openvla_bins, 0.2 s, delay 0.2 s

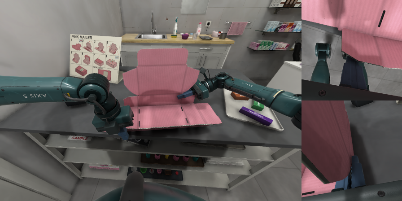R 146 -23 558, -92 35 17, -9 -62 78, 3. L -93 128 400, 20 75 63, 98 -21 -7, 0. Camera 394, 0 -78 -63

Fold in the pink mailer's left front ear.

128 128 128 128 128 128 0 124 117 145 128 128 128 0
